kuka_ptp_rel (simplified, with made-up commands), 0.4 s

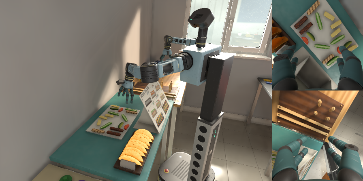R joints 91 52 -81 108 -86 99 8, 454 -199 1148, 0 1 -100, -67 -74 0, 53, tips 19 -35 131, 19 35 131, -19 35 131, -19 -35 131. L joints 72 96 -84 127 -109 83 18, 355 427 1039, 6 22 -97, 96 -27 0, 110, tips 19 63 131, 19 -63 131, -19 -63 131, -19 63 131. Torso joints 824. Base. Camera -494 1212 1629, 62 -66 -42, -72 -69 1

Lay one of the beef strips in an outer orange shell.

R: GRIP(53.5)
L: PTP_REL {A1 -6.42, A2 -0.90, A3 -4.97, A4 -14.37, A5 -2.50, A6 -7.37, A7 14.04}
L: GRIP(109.4)
